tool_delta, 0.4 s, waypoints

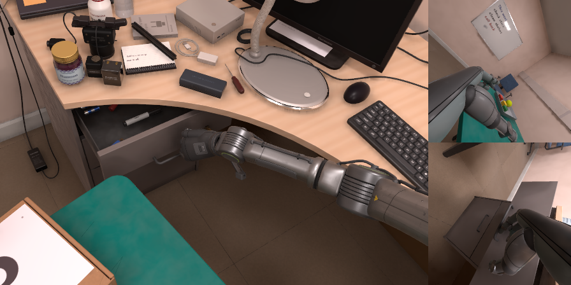R 36 1031 752, 6 64 77, -94 30 -17, 48, tips 14 10 148, 21 100 149, 7 52 89, -12 48 79, -25 46 71. L -211 756 -322, -70 -5 71, 71 6 70, 114, tips 18 13 147, 25 -124 148, 5 -124 149, -15 -125 145, -33 -123 122. Camera 1622, 6 80 59, 100 -8 0

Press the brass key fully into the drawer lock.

R513494492502500499499t503500500i501500500m500500500r500500500l500500500 L500500500500500500500
